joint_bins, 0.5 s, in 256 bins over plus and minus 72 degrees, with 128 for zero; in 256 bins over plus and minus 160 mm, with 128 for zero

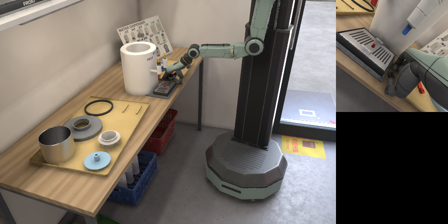R joints 73 -2 89 -2 -48 2, 236 -466 798, 0 -3 -100, 26 -97 3, 17, tips 22 31 129, 23 82 130, 8 52 90, -13 48 80. Torso joints 772. Base. Camera 1676 371 1683, -71 -44 -55, -50 86 -4

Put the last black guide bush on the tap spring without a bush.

128 128 128 127 128 130 21 128 132 127 128 124 128 128 128 128 128 128 128 128 128 128 128
